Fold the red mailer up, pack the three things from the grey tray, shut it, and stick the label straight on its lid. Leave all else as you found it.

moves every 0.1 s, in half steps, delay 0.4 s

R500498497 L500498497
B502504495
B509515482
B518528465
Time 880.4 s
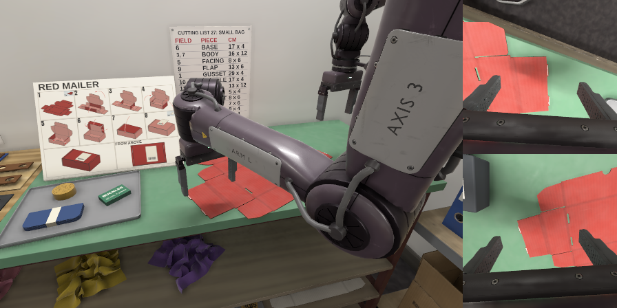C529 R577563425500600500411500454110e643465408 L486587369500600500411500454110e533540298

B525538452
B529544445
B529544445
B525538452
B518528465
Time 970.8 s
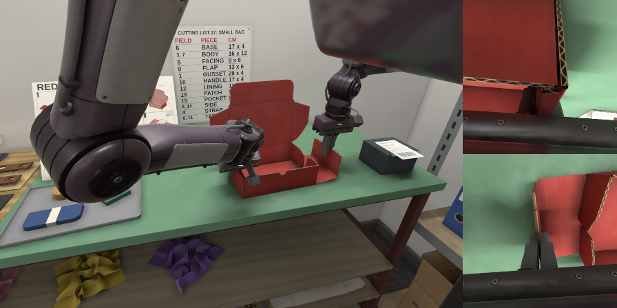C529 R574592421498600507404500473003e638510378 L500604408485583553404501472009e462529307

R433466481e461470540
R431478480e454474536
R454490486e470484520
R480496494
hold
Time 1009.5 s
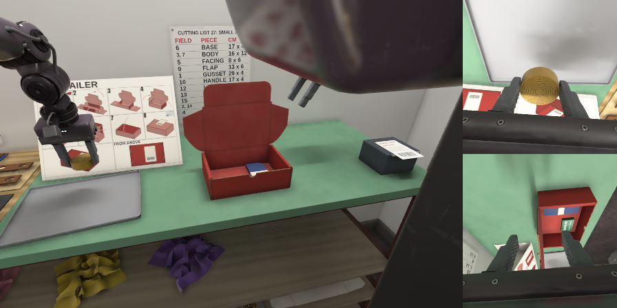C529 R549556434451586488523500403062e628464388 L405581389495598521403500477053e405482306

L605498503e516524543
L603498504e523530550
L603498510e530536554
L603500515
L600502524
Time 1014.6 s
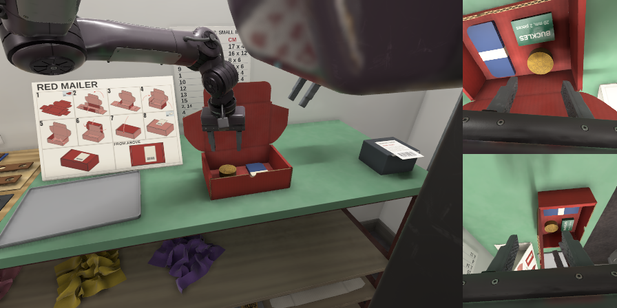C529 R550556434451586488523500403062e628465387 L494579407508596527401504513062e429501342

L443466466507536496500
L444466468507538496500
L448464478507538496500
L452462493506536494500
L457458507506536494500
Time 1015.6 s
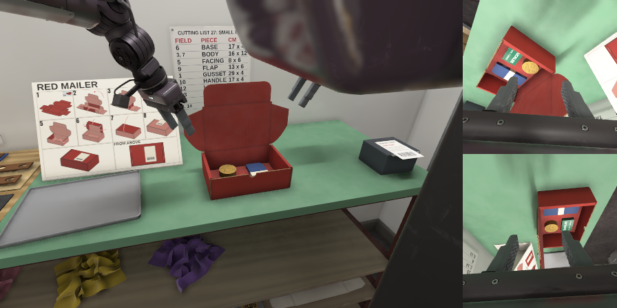C529 R549556434451586488523500403062e628465388 L467560397534591525431506572062e407483316

L496502540506536497500
L512528541507536496500
L516532532506528497500
L510516513504514499500
L501502499
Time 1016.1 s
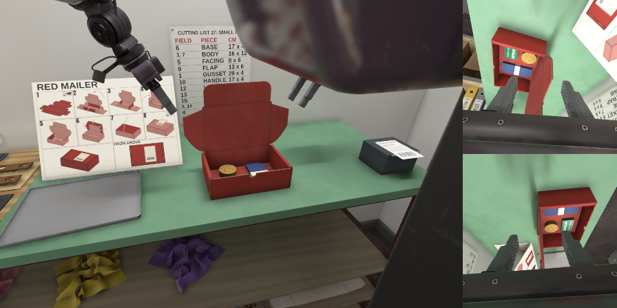C529 R549556434451586488523500403062e628464387 L460551408546588515464502593062e410480326

hold
hold
hold
R479540490503500500500 L524540502501500501500e512512516
R461574482506500500500 L544574505504500502500
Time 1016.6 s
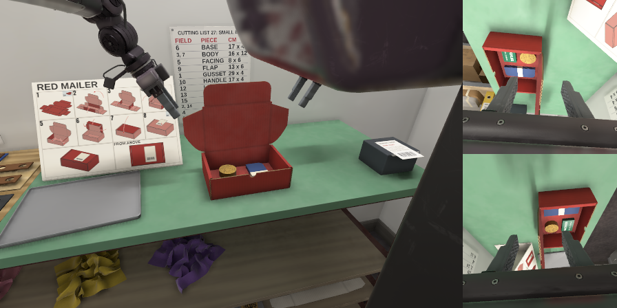C529 R549556434451586488523500403062e628464387 L462555413549586512477500597062e413481333

R464568485 L540566504504500502500
R478538494 L523538503
R490514493 L510516499
R499502493
R502498496
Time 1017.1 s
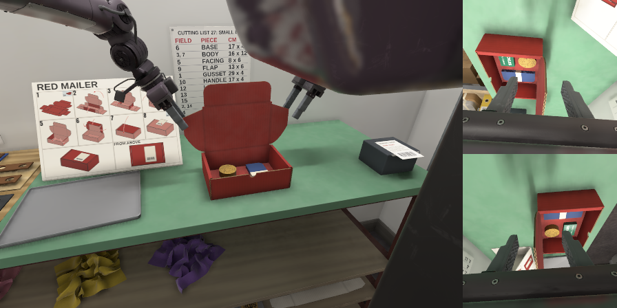C529 R543567432451587490523502403062e624470389 L468567414548586513477498597062e416486335

hold
hold
hold
R500498497500500500460 L501498499500500500460
R500498497500500500460 L500498497500500500460
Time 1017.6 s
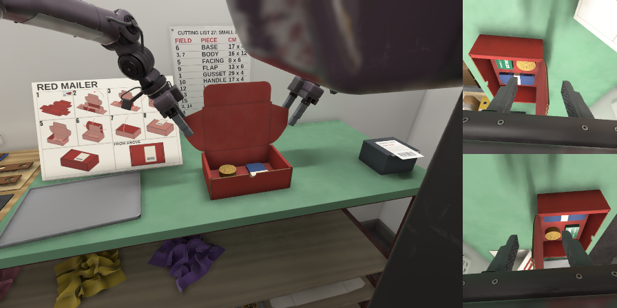C529 R542569431451587491523503403062e623471390 L469569414548587514477497597062e416487335

R500498497501500501460 L500498497500500500460
L500498497500500500460
R503498497500500500500 L500498497500500500460
R501498499500500500460 L500498497500500500472
R501498499500500500466
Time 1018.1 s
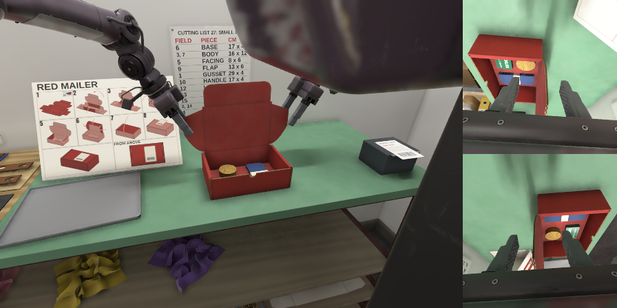C529 R542569431451587491523503403062e623472390 L469569414548587514477498597043e416487335

hold
R500498497
hold
hold
hold
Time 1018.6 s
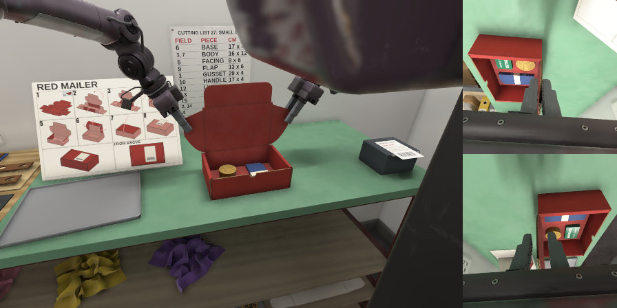C529 R542569431451586491523503403020e623472390 L469569414548587514477498597003e416487335

hold
Re499524496
Re500540494
Re500542492
Re497542491
Re495542491
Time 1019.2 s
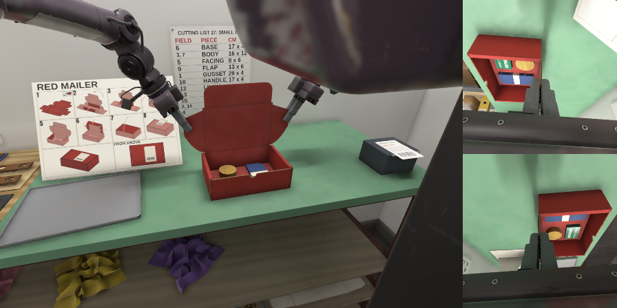C529 R542569432451587491523503403003e624473389 L469569414548586514477498597002e416487335

Re493542490
Re492544488
Re489542491
Re488540490
Re485540490
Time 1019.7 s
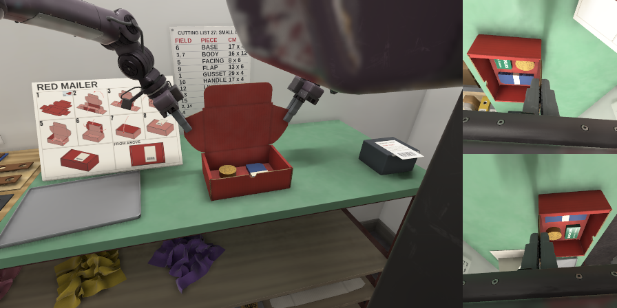C529 R542569431451587490523502403003e625484386 L469569414548587514477498597002e416487335

Re482540490
Re480540488
Re478540488
Re475540488
R500498494501504501500 L503500494501492499500
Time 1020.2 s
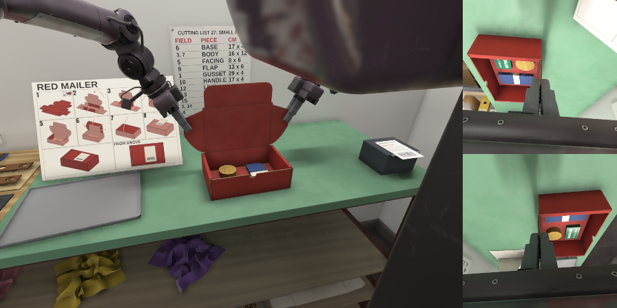C529 R542569431451587491523503403003e623496382 L469569414548587514477498597002e416487335

R502498493501512501500 L507500490501476499500
R502498490500518500500 L509500486501466499500
R502498490499520501500 L509500483501462499500
R502500487500524503500 L510500482501462499500
R502500484501532501500 L512500483504462499500
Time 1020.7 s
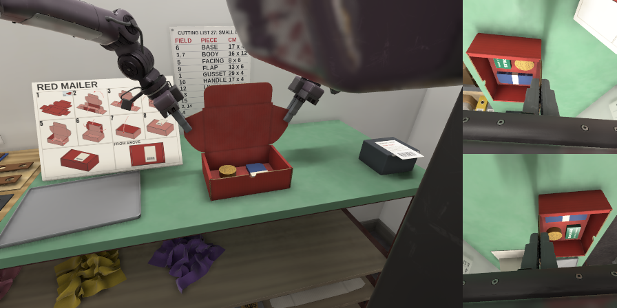C529 R542569431451587492521503402003e620503378 L469569414547587516472497596002e416487334

R499500482501538501500 L512500483504462499500
R498500480501538501500 L513500485504462499500
R498500480503538503500e517522459 L513500488504466499500
R496500482503540503500 L510502490504474499500
R495500483503534503500 L509502492504478499500
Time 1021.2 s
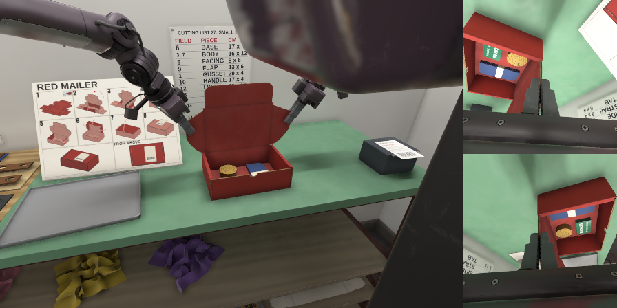C529 R543569428449586505496504400003e627506371 L471569410539586534440496580002e411489323

R495500486503526503500 L509500492504480499500
R496500490500520503500 L510502490504478499500
R496500490500518503500 L513502490507470499500e502506496
R496502487503524503500 L516502488509464497500e503510494
R495502483504532504500 L516504488509464497500e507520493
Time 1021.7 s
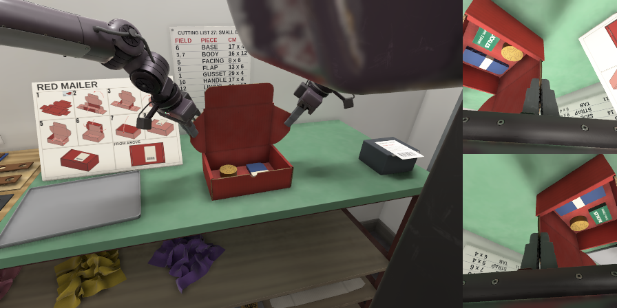C529 R542569424453584526461506408003e634510359 L474569407528584547419494559002e410491316

R493502481504536504500 L516504488509464497500
R491504481506536506500 L517506489511464497500
R489504483505536509500 L516506490511468497500
R491504481505536509500 L512504492509476497500
R490504484504532507500 L509504495506482497500
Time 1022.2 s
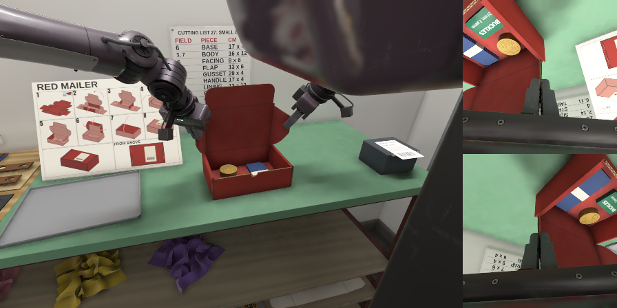C529 R541570421459582541438508422003e636512352 L477570404512580559405493530002e411495313

R492504488504524507500 L509504495506482497500
R493502490504518504500 L511504495509478497500
R495500491504518504500 L514506495510472496500
R493502490504522507500 L517508495511466495500
R489504488505528509500 L517508495514466495500
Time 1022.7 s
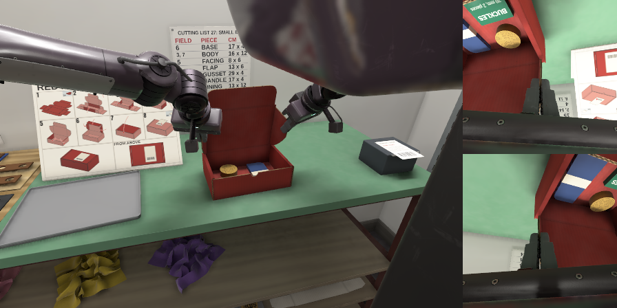C529 R538571417469577556417506445003e635516345 L480571403499575566400494505002e414501313

R489504488507532510500 L517512492517474495500
R489504488507530510500 L510518488523488501500
R490504490507526510500 L505522485525498506500e541510563
R495510486515518510500 L503528483527502508500e552536531
R502516482527508511500 L506532483530502508500e553566483
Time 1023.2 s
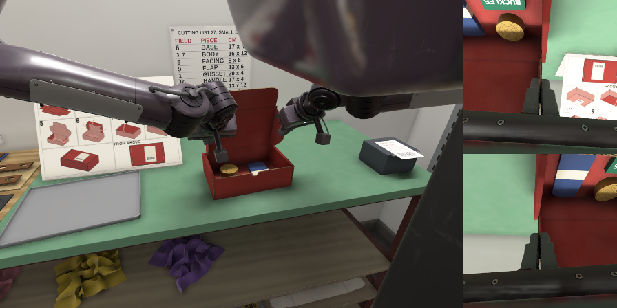C529 R536572414479571567406503466003e631519348 L484573401483567572403501476003e421506324

R506520480531502509500e482514495 L506534483534502509500e550584433
R506520480532500508500 L505532485534500509500e548580408
R503520483534500509500 L502532487534500509500e550564411
R502522484534500509500e471526467 L500532489531500509500e557552426
R502524487535500511500e467530457 L499524490521500508500e541534453
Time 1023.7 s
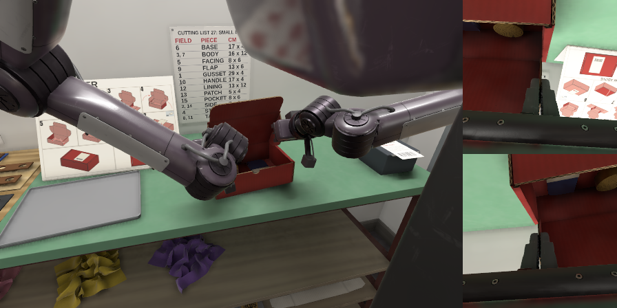C529 R536577411482554582402499479003e622524351 L485578398479541589403502476003e435518327

R503526489535500511500e463530452
R503516492525500506500e471520467
hold
hold
hold
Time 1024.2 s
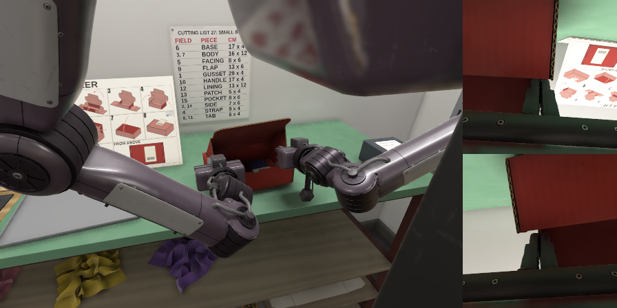C529 R536584408478524595402498478003e614531341 L486584395477518596403501476002e446530311

L499500499499500499540
L499500499499500499540
L500500497500500500540
L501500499500500500540
L501500499500500500540
L501498499500500500540
hold
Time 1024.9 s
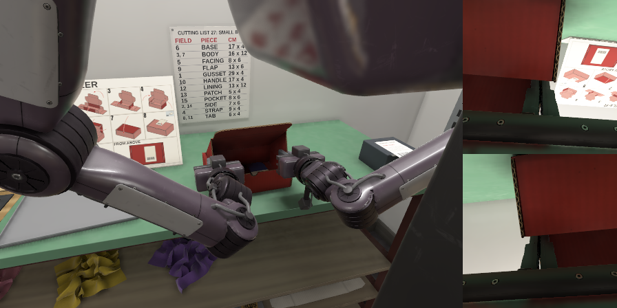C529 R536584407478519596402499478003e613532340 L485584395477519596403501476014e445530311

hold
hold
hold
L503498492500498500500
L511494473e511510465
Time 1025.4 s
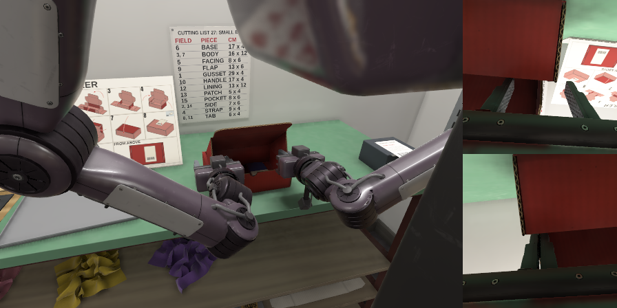C529 R536584407478519596402499478003e613532340 L486584395477519596403501477076e445530311

L515488449499496499500e509512434
L509480422493498498500e494502418
L494476418487500498500e469484419
L465474443476502498500e441464429
R499500499 L448470472470506501500e425448444
L452462488472512508500e428442456
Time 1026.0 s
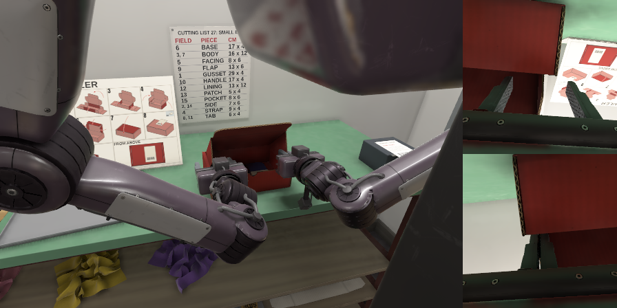C529 R536584407478519596402499478003e613532340 L488583388475521595403501474076e446531298

L465458495474518516500e439444467
L477454499478522521500
L486454500482522522500
L490456501484522524500
L493456504484524524500
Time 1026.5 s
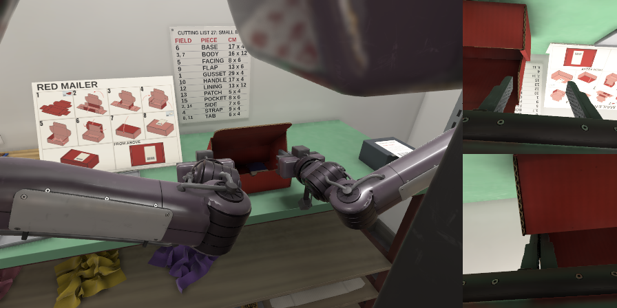C529 R536584407478519596402499478003e612532340 L479575377479540589402495480076e432521285

L497458506484524524500
L501460507485522522500
L508460509484522524500
L512460510484524524500
L515462513484524524500
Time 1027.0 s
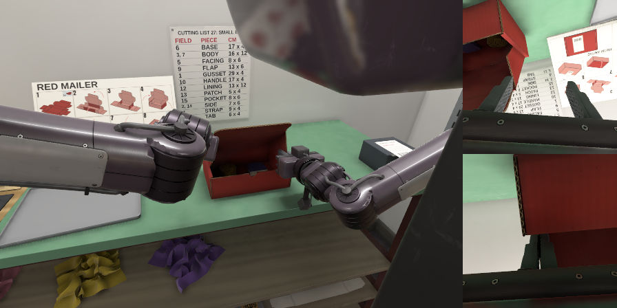C529 R536584407478519596402499478003e612532340 L474562378489554584405470507076e417506285

L518466513482522522500
L525468515482524522500
L528470515485524522500
L531474515485522522500
L535476514485522522500
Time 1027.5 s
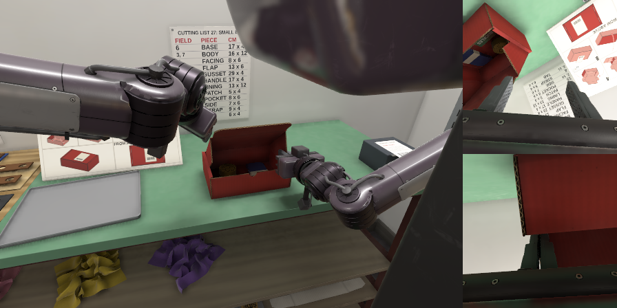C529 R536584407478519596402499478003e612532340 L477552381493565576418453533076e413501290

L536482515484522521500
L539488515482522522500e592600498
L545494518484522524500e578576536
L549494525484524524500e571560560
L552500528484524524500e572550567
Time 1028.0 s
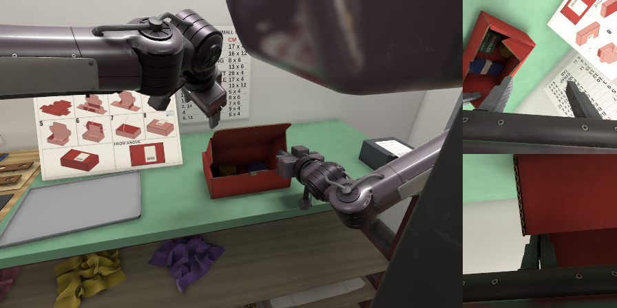C529 R536584407478520596402499478003e612532340 L484544386494574567439444556076e423513290

L559506530485524522500e566536572
L563522540485520519500
L563538540488516517500
L544542511491510508500
L519542479494504500500
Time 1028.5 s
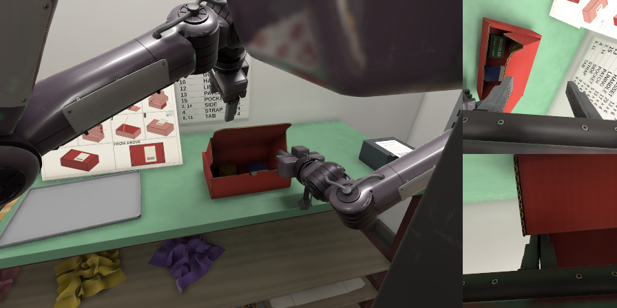C529 R536584407478520596402499478003e613532340 L497544393490582556466444576076e442529305

L506548466494500497500
L504556472492500497500
L500564489489500497500
L498562504489500497500
L494552514490500498500
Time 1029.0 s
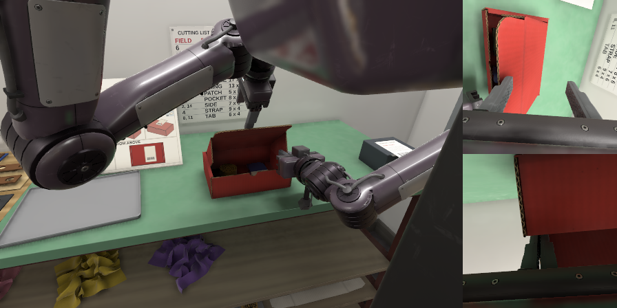C529 R537585407478519596402499478003e613532340 L508553397487586550479449583075e448530314

L492542518492500497500
L491542517492498497500
L493538513493498498500
L496524507
L494510503500500500500
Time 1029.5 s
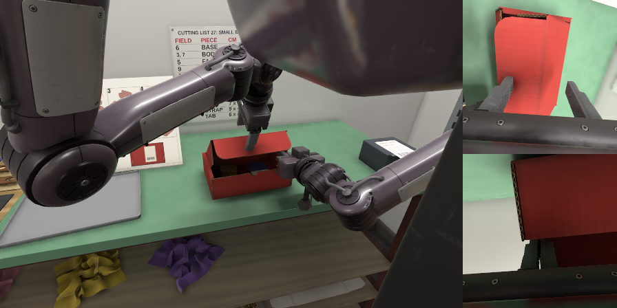C529 R536585407478518596402499478003e612532340 L508568397490591541479458588076e453533309

hold
hold
L499500499503500500464
hold
hold
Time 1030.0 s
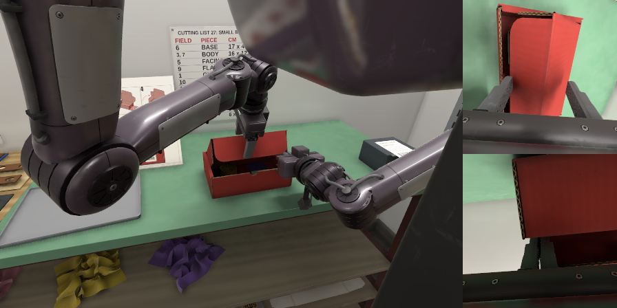C529 R537585407479520596402499479003e612532340 L507574399491593536478463590076e457534308

hold
hold
hold
hold
hold
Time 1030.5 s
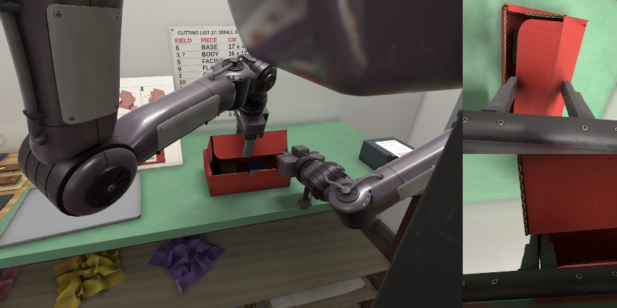C529 R537585407479519596402499479003e612532340 L507574400491592537478462590050e456534309

R503496503501500501520
R506496506e504500493
R510496502e507500485
R513496485500502500500e512500478
R518490447e520500451
R525484416e530496422 L499502499501500501500
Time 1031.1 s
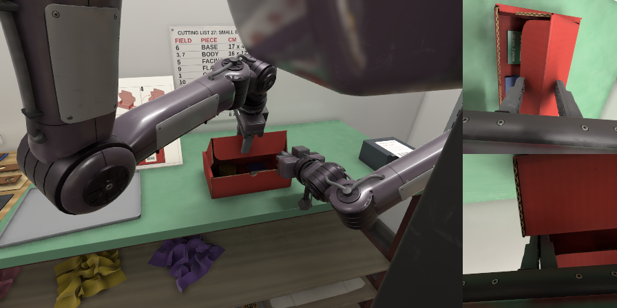C529 R537585407478519596402499478003e613532339 L507574400491592538478461589042e456534309

R532480400e533488407 L500510494514502503500
R533480407e530482413 L503522492525504506500
R518486444e518486447 L500526489528504506500
L500526489527502505500
R500500503 L502528490524500505500
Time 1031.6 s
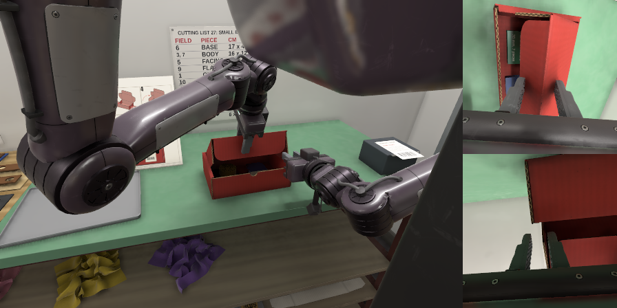C529 R542582395479520596402498479023e620530323 L507574400491591539478460589042e451532310

L502530490522500506500e488440592
L500528489522500506500e511452584
L500516489504500502500e505492517
L503506489482500495500e493538438
L500502489476502495500e493548421
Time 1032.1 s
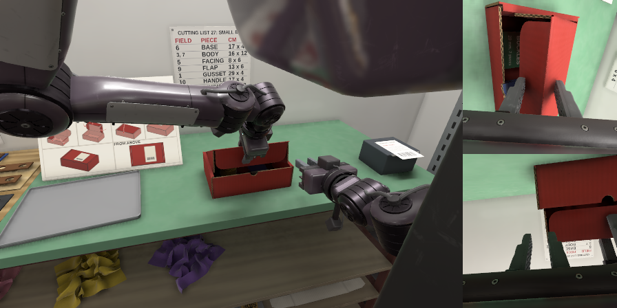C529 R545580386479519596402499479023e622529316 L508581397486578561482437576042e435514334

Le500526456
L497500497497500500500
hold
hold
hold
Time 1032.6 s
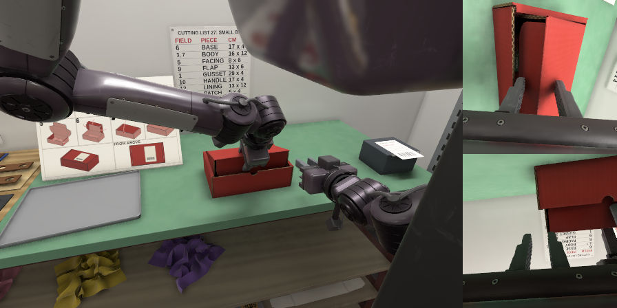C529 R545580385479519596402498479023e622529316 L508584395487580558482440578042e435517328

R528498498505498487500e520488489 L504502496487500495503
R559500499508496473500e539476480 L506502492475500494500
R578500498508496468500e546468476 L503504489468500492500
R585500499509496466500e544464474 L502506490465500492500
R586500501511494465500e543462476 L502512487463500493500
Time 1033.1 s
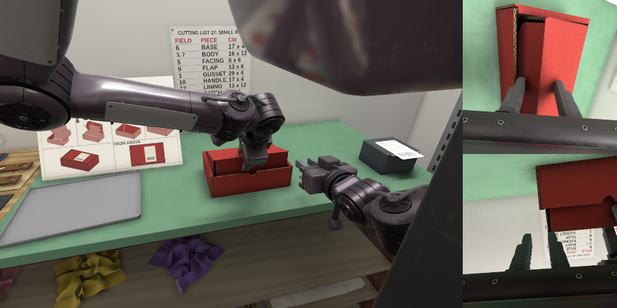C529 R546580386479519596402500479023e624528315 L508584395487581557482442579042e436520324

R586500501511496465500e540462481 L500512489462500492500
R585500499511496465500e537464495 L500514492462500492500
R583500501509496463500e534464495 L499516493462500492500
R583500501509496463500e530466494 L500518494462500492500
R584500498511496465500 L500518497463500491500
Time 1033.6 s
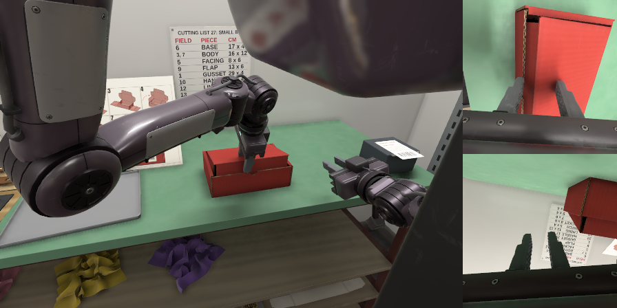C529 R568580386480517597408532476023e636518309 L508585393493596529479471593045e463536304

R582498499512496464500e525472501 L501512499475500494500
R583498501511496462500e521472493 L500504497489500497500
R582500499509496463500e517474489
R582500499511496465500e513478490 L500506497
R582500499511496465500e511482497
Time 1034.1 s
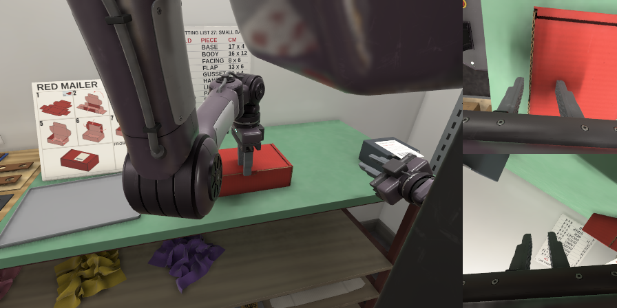C529 R589580386481515597424560476023e643510309 L508590392501600497478504598044e484537308

R583498501511496465500e511484500
R583500501511496465500e504488490
R583500501509496463500
R573504505509496463500
R558512517511496465500
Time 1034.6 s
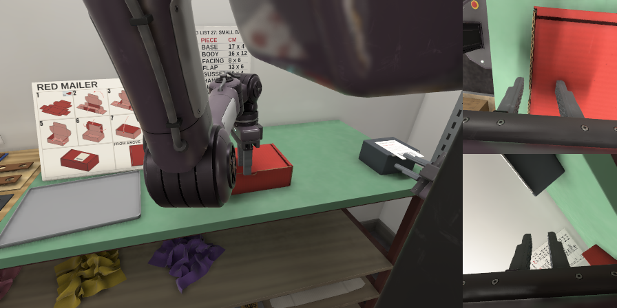C529 R615580387481511598453586481023e648502307 L508590392502600492478508597045e487536310

R533524535511498465500e477536502
R506538550509498463500e467548509
R493532542508498473500
R494512520503498489500
hold
